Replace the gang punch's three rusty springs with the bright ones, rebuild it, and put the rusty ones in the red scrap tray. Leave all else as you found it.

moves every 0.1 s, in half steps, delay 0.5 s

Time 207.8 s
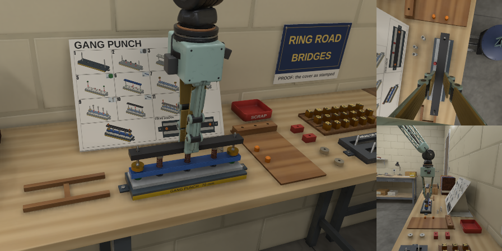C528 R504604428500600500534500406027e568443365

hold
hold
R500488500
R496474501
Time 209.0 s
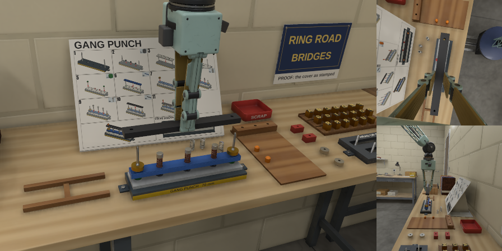C528 R499590427500600500537500407027e570439361

R393520478503482504500
R395524478501482504500
R400536481501484504500
R404548483501484506500
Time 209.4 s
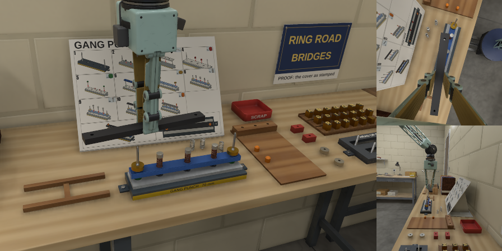C528 R477590422502600499546499411027e557449359

R419564484501486506500
R437572487501488504500
R460572492501492504500
R477564497
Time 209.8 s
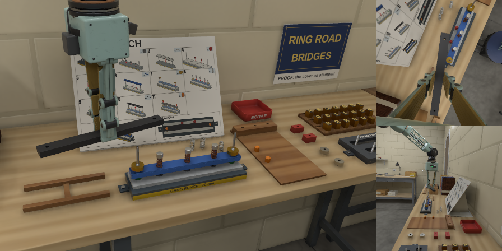C528 R455594417502600500557499418027e543462357

R492544499501498506500
R498530500
hold
R500502502
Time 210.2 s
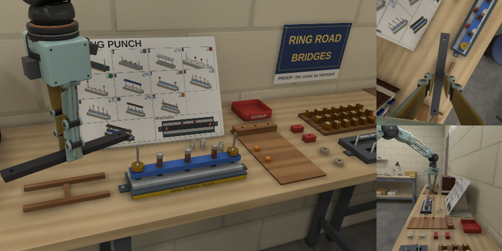C528 R438606413502600500565498424027e531480356

hold
R500500500
hold
hold
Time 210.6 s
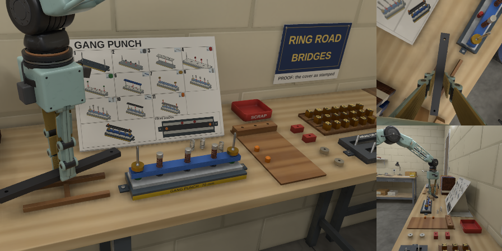C528 R435617412500600500567500426027e528486357

R500514500
R500530500
R500534500
R500524500500500500521
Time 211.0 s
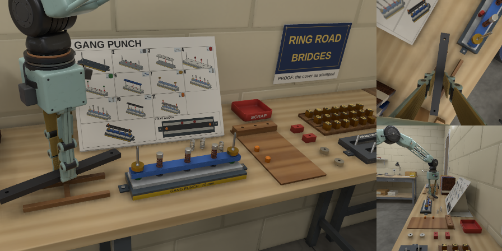C528 R435617413500600500567500426027e528486357

R500510500
R500506500
hold
hold
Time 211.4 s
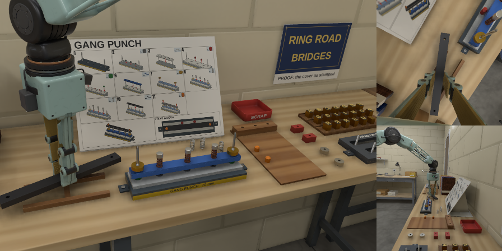C528 R434621413500600500567500426027e528488357

hold
hold
hold
R500474500
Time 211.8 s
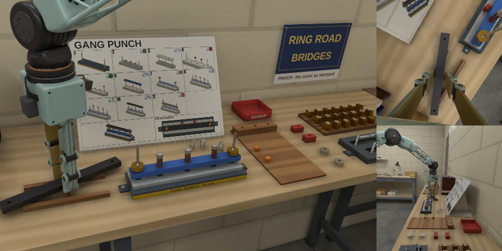C528 R435623413500600500567500426046e527490358

R502446500500500500484
R517424495500506500500
R537424492500512498500
R567434488500516498500
R591448488500518498500
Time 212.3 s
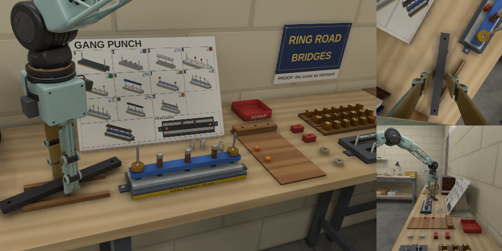C528 R435623413500600500567500426048e527490358

R607462498500522498500
R609464509498522498500
R607466522497522496500
R604468532497522496500
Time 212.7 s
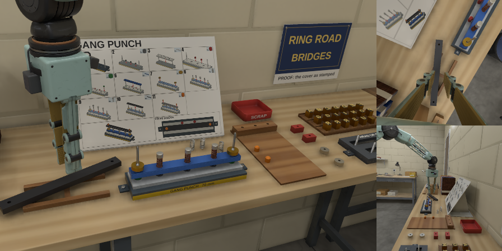C528 R440608412499600500563501422032e532479356

R599476537497520496500
R595486538497518496500
R576508531497514496500
R554526522499508496500
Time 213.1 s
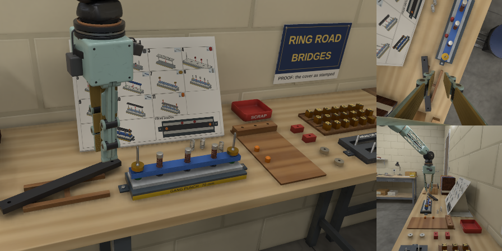C528 R461600412498600501550502413032e545457354

R528534514499504496500
R513528504
R502516502
hold
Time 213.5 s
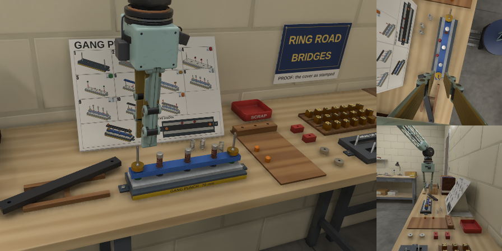C528 R482596419498600501537501407032e559446357

hold
hold
hold
R500514500
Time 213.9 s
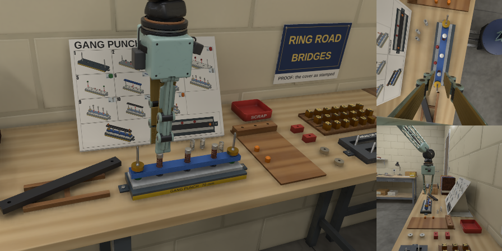C528 R487602422499600500534500406032e561446361

R500528502
R500532502
R500522500
R500510498
R500504500
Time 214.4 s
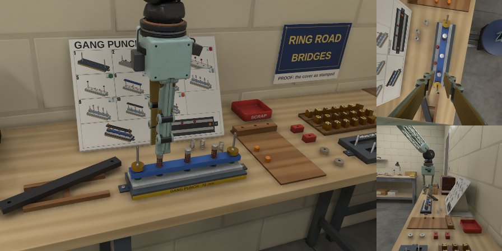C528 R487602422500600500535500406032e560447361

hold
R500500500500500500468
hold
hold
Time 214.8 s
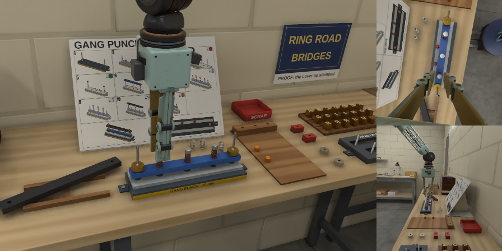C528 R487607422500600500535500406032e559450363

hold
hold
hold
hold
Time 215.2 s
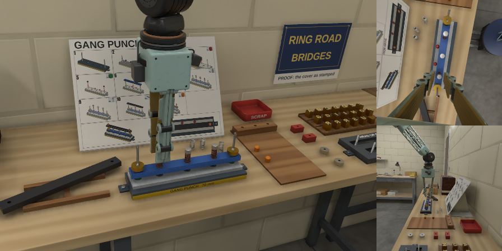C528 R487608422500600500535500406032e559450363

hold
R500480500
R500458500
R502436500
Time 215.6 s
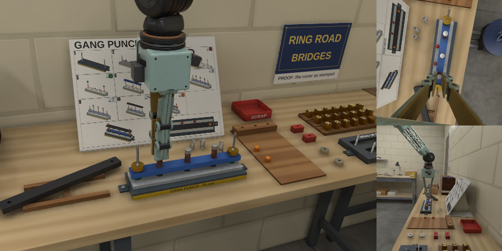C528 R487608422500600500535500406014e558450363

R505430503
R526436522
R551450545
R573472564
R582488570
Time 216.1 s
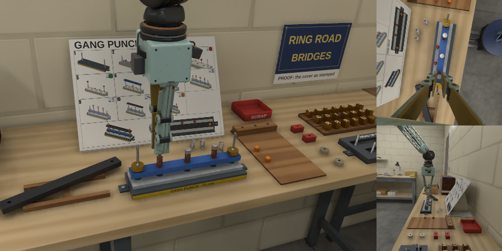C528 R487602422500600500535500406014e560448362

R584502574
R584506574
R584506574
R584508572
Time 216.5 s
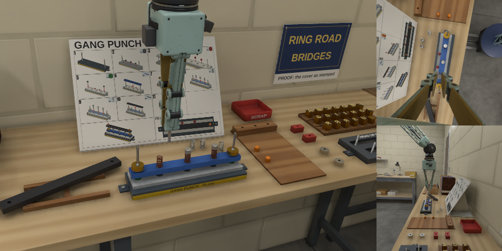C528 R494590428500600500535500406014e567441360

R584508572
R584508572
R584508572
R584508572
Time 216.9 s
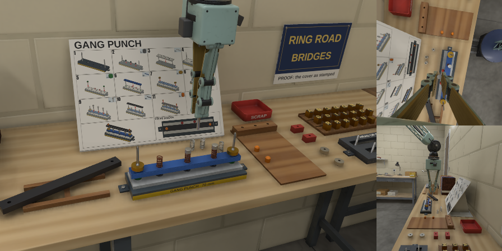C528 R512590444499600499535499406014e577440369

R584508574
R584508574
R584510572
R582512570
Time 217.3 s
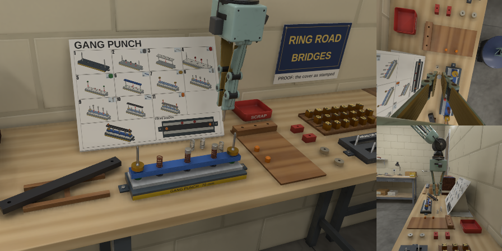C528 R529591459499600499535499406014e586441378

R578518569
R573522564
R559528552
R544532538
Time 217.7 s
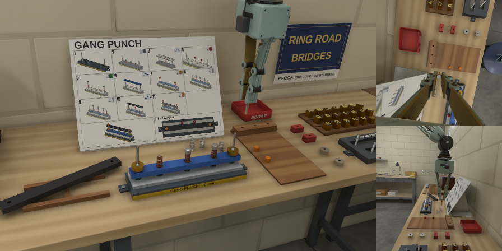C528 R547593475499600499535499406014e595445388

R526530522
R511524508
R502514502
hold
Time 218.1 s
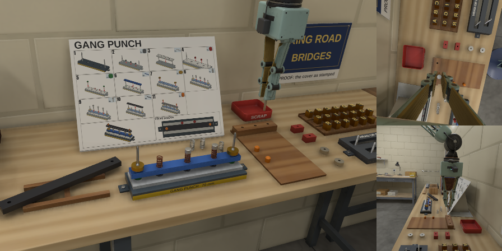C528 R563597489499600499535499406014e604450397

hold
hold
hold
R498514500
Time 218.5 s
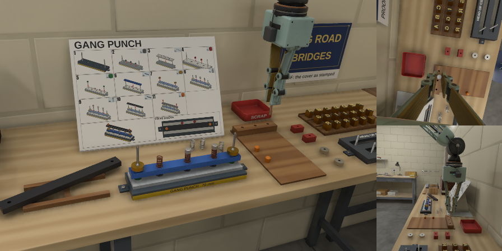C528 R568603493500600499535500406014e606454402

R498528502
R498536502
R500532500
R500524500
R500518500
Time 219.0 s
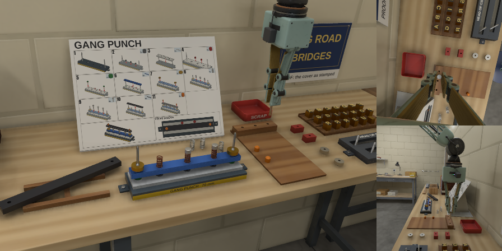C528 R568603493500600500535500406014e606454402

hold
R500502500
hold
hold
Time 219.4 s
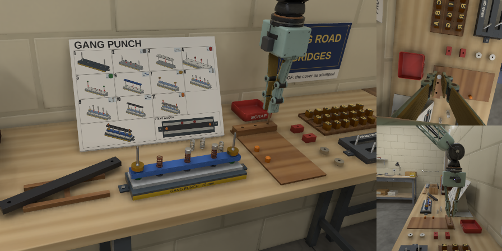C528 R567610493500600500535500406014e605458404

R500508500
R500518500
R500522500
R500516500500500500518
hold
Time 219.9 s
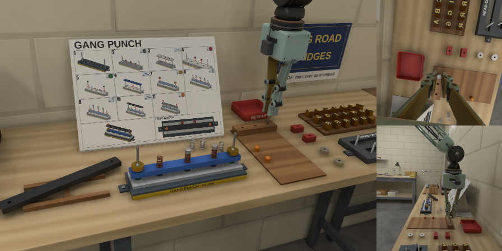C528 R567612494500600500535500406014e605459405

hold
hold
hold
hold
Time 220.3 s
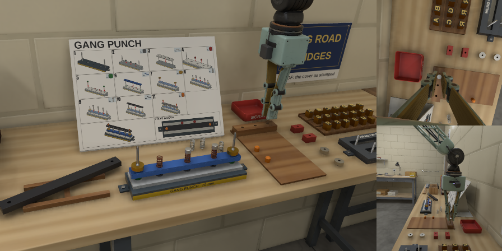C528 R567615494500600500535500406014e604461406

hold
hold
hold
R500478500
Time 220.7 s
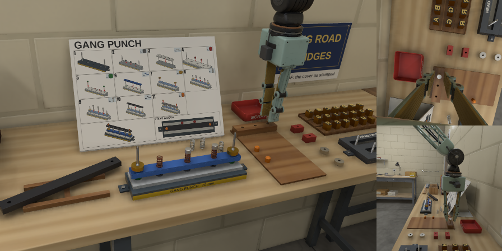C528 R567615494500600500535500406032e604461406

R497454496
R481440481
R460444462
R440458440
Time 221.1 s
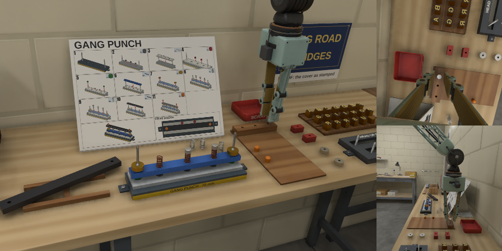C528 R567615494500600500535500406032e604461406

R430466430
R424476425
R421478423
R423482423
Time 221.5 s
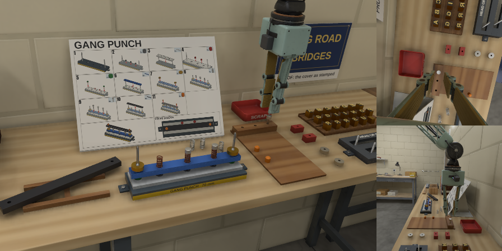C528 R565606491499600500535500406032e605456403

R423484423498500500500
R423486423
R421484423
R423484423
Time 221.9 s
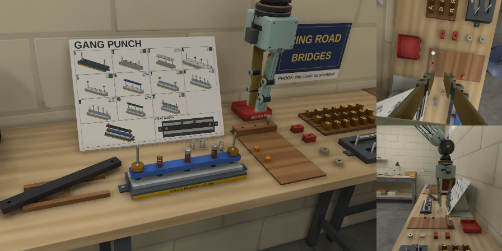C528 R550600476500600501535501406032e598448392

R423486423
R421488421
R421492423
R426504427
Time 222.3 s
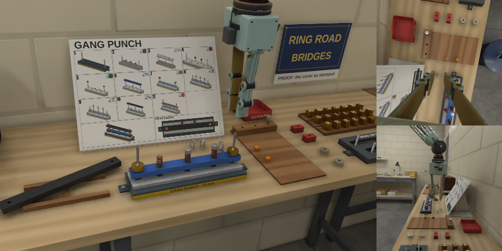C528 R534596459501600501534501406032e589442381

R433514434
R447528447
R464538463
R481536481
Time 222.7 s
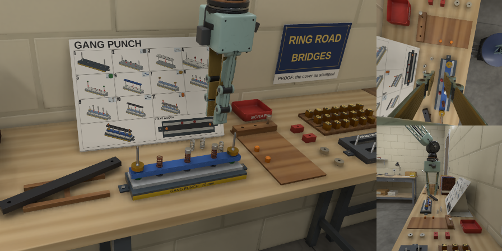C528 R518593443501600501534501406032e581439371

R493526493
R500514500
hold
hold
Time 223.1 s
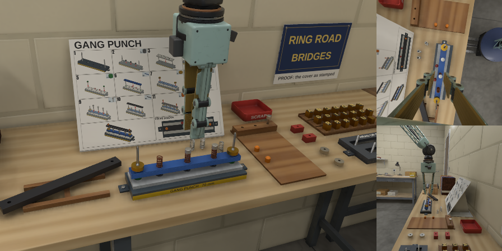C528 R505597430501600501534501406032e572439364

hold
R500514500
R500528500
R500532500
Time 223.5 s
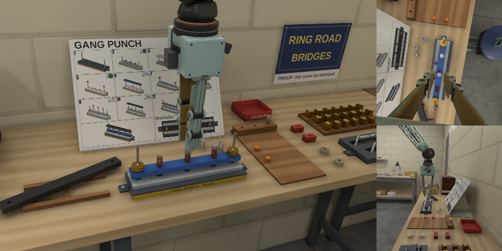C528 R504602428500600500534500406032e569442365

R500522500
R500510500
hold
hold
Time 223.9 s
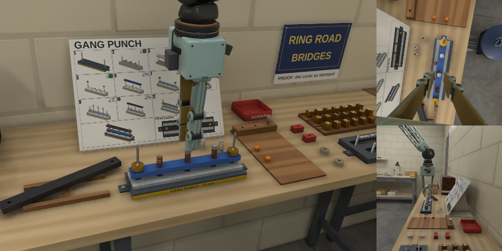C528 R504604428500600500534500406032e569442365

R500500500500500500468
hold
hold
hold
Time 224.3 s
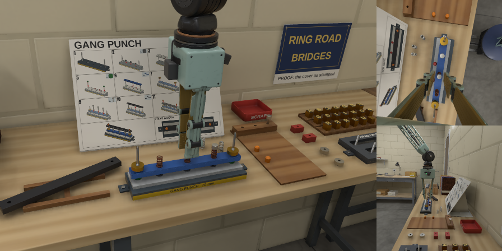C528 R504608428500600500534500406032e567445367

hold
hold
hold
hold
R500480500
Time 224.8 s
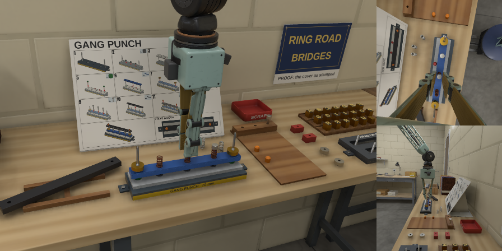C528 R504608428500600500534500406016e567445367

R500458500
R500436500
R503430506
R524440525
R546456549
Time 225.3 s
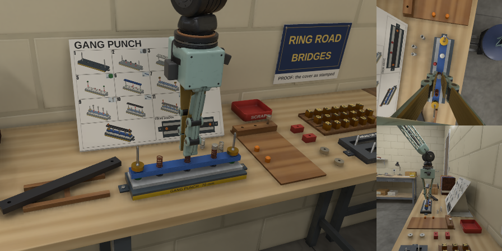C528 R504608428500600500534500406014e567445367

R562480571
R569494578
R571506580
R573508580
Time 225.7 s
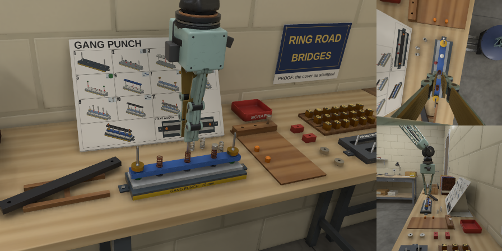C528 R504596428500600501534501406014e571439363

R571508582
R571508580
R571510580
R571512580
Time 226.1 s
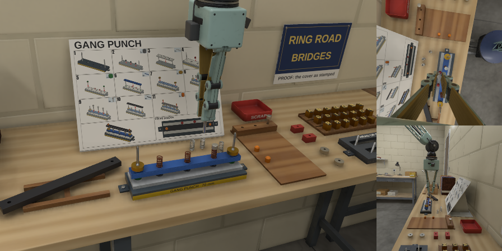C528 R515590441500600499535499406014e579438369

R571514580
R571514578
R568520574
R561522569
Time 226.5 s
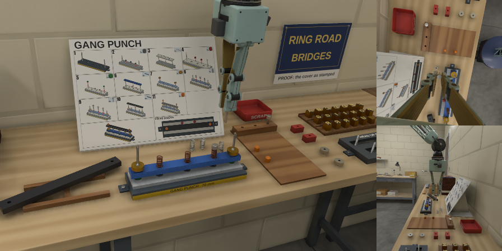C528 R530592459499600499534499406014e587442380

R547526557
R537530541
R522528523
R510522511
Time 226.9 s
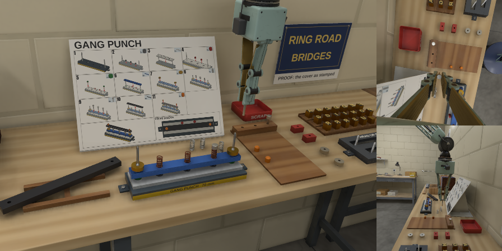C528 R545595476500600499535499406014e595447390

R501510504
hold
R500500498
R500500498
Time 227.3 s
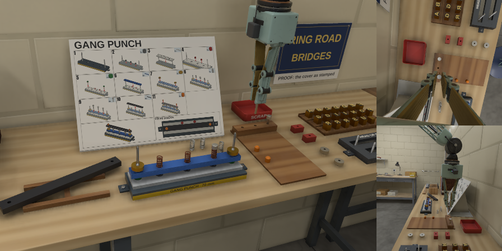C528 R556600488500600499534499406014e600454398

hold
hold
R500514502
R498530502
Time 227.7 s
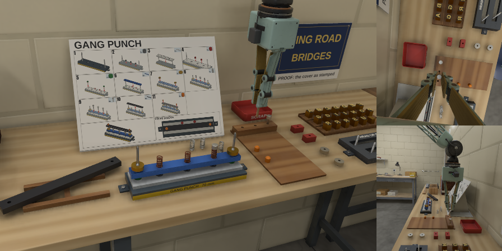C528 R557603490500600500534500406014e600455400

R498538502
R500532500
R500524500
R500516500
R500506500
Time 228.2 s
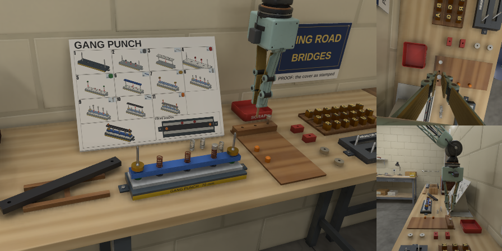C528 R557604489500600500534500406014e600456400

hold
R500500500
hold
R500502500
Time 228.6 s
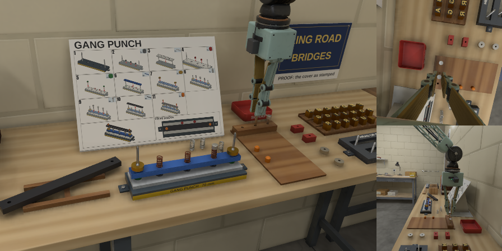C528 R557611490500600500534500406014e599459402

R500508500
R500516500
R500520500
R500516500500500500518
R500508500
hold
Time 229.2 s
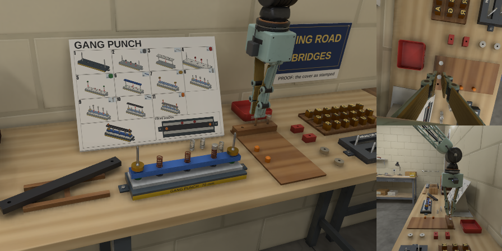C528 R557612490500600500534500406014e599460402

hold
hold
hold
hold
